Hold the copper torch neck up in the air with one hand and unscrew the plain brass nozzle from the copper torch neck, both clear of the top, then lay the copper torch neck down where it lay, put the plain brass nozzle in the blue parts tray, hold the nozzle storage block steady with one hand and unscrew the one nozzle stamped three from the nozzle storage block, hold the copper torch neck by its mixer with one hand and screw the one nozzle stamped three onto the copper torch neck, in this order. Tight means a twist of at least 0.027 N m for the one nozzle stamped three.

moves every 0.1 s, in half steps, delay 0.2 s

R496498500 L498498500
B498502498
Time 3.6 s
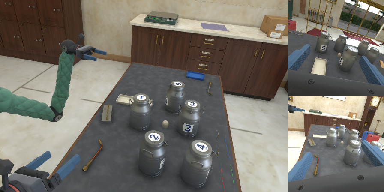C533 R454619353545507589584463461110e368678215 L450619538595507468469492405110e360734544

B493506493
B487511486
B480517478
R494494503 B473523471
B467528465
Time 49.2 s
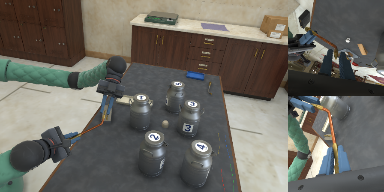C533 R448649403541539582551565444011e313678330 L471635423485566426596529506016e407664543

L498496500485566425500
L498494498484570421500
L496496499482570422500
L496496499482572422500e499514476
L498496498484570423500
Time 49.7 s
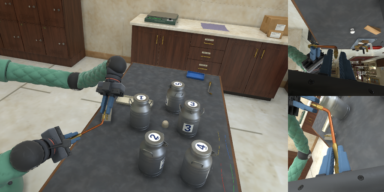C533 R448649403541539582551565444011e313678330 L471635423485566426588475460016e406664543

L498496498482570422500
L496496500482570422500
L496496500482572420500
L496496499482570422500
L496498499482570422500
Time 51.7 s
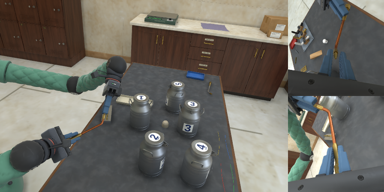C533 R448649403541539582551565444011e313678330 L471635423485566426480571567016e406669538

L498496500
hold
L496496499500500500500
hold
L498496500500500500484
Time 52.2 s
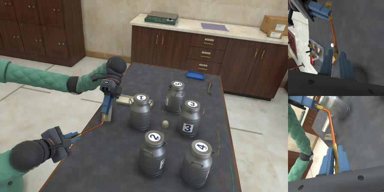C533 R448649403541539582551565444011e313678330 L471635423485566426526575561016e406669538

hold
hold
hold
L496496499500496504500
L496496499508470531500
L496496499514444563500e500504484
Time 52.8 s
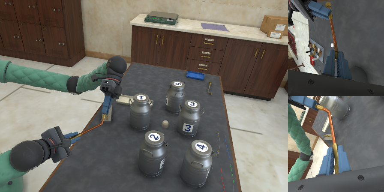C533 R448649403541539582551565444011e313678330 L471635423485566426526575561007e406669538

L496494500516432577500
L496496499518430578500
L498496498518430576500
L496496499516428579500
L496496500516430577500
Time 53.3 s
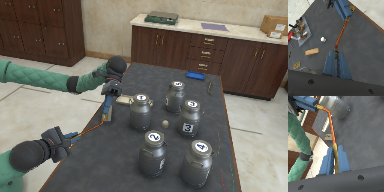C533 R448649403541539582551565444011e313678330 L471635423485566427448557563007e406668538

L496496500518430578500e501502488
L498494498518430578500
L498496498518428578500
L496496499518428576500
L496496500518430576500
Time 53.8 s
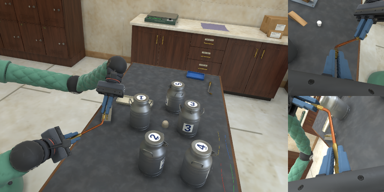C533 R448648403541539582551565444011e313679330 L471635423485566426402482505007e406667539

L498496500516430577500
L498496500516430577500e501504488
L496496500518430576500
L496496499518430578500
L498496498518430576500
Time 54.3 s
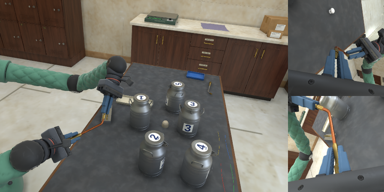C533 R448649403541539582551565444011e313679330 L471635423485566426447432450007e406667540

L498496500518428578500
L496496500518428578500
L498496500518430576500
L498496498518430576500e500500486
L498496498518428578500
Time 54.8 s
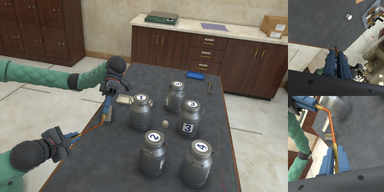C533 R448649403541539582551565444011e313678330 L471635423485566426542437435007e406666542

L496496499518428578500
L496496500516430579500
L496496500516430577500
L498496500517434572500
L498494498510460545500
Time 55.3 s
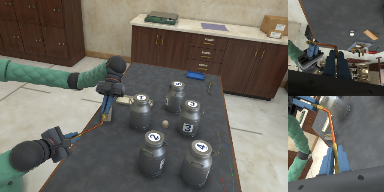C533 R448649403541539582551565444011e313678330 L471635423485566426598501481007e406664543

L496496499504486518500
hold
hold
L498496500500500500510
L498496500500500500509
hold
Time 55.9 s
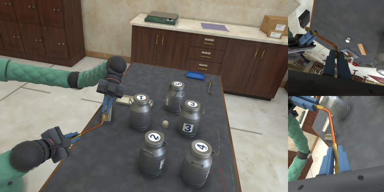C533 R448649403541539582551565444011e313678330 L471635423485566427596529506007e406663544

hold
L496496499499506494500
L496496499492530467500
L496496499486556437500
L496496500482566424500e501514478
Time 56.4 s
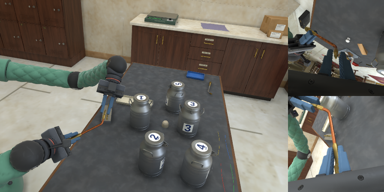C533 R448649403541539582551565444011e313678330 L471635423485566427596527504016e407663543

L498496500482568424500
L498498498484572421500
L498494498484570421500
L496494499482570422500
L496496500482570422500
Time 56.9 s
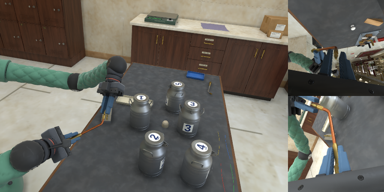C533 R448649403541539582551565444011e313678330 L471635423485566427577461449016e406665542

L496496499482570422500
L496496499482570422500
L496496499482570422500
L498496500484570421500e499510478
L498496500484570421500
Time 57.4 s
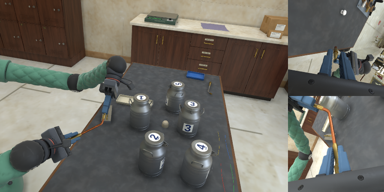C533 R448649403541539582551565444011e313678330 L471635423485566426489425435016e406666541

L498498498482570422500
L498496500482570422500
L496496500482570422500
L496496499484570423500
L496496499484570421500
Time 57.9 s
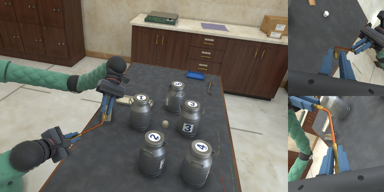C533 R448649403541539582551565444011e313678330 L471635423485566426407465488016e406668540

L496496499482570422500
L498496500482570424500
L498496500482570422500e501508478
L496496499484570423500
L496496499484570421500
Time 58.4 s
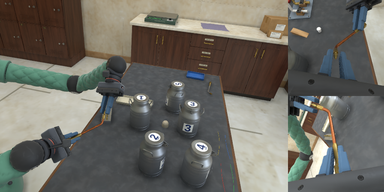C533 R448649403541539582551565444011e313678330 L471635423485566426422538550016e406668539

L496494499482570422500
L496496500482570422500
L498496500485566427500
L498496500490540455500
L496496499496514484500
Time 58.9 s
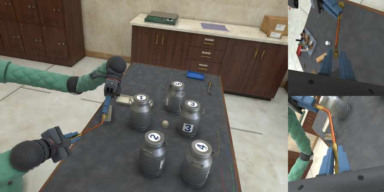C533 R448649403541539582551565444011e313678330 L471635423485566426500575566016e406669538

hold
hold
L498496498502500500484
hold
L496496499500500500500
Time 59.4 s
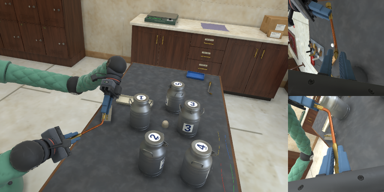C533 R448649403541539582551565444011e313678330 L471635423485566426526575561016e406669538

L496496500
L496496500501494506500
L498496500508470533500
L498496498514444561500e500502484
L496496499515432575500
